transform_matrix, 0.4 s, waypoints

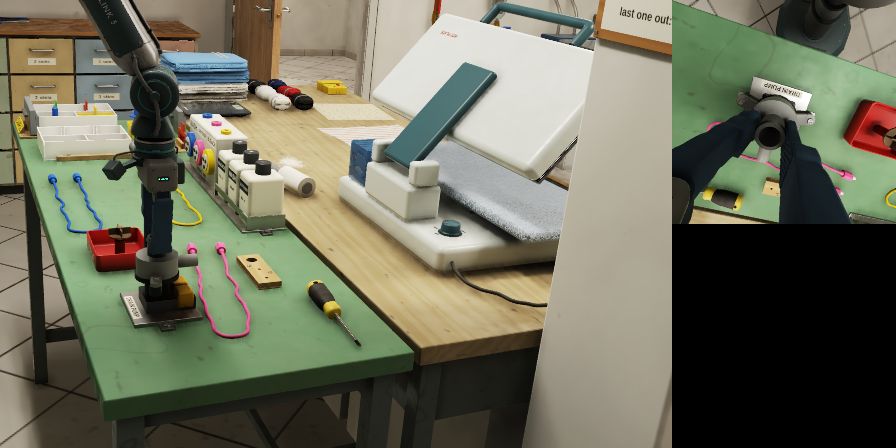R 442 -116 118, 0 0 -100, 6 100 0, 31. Base. Camera 75 -1369 640, 46 82 -35, 88 -46 8
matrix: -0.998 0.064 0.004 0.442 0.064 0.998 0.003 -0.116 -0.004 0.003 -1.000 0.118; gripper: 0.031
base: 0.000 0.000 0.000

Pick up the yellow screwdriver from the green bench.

matrix: -0.997 0.072 0.006 0.442 0.072 0.997 0.002 -0.116 -0.006 0.002 -1.000 0.118; gripper: 0.045
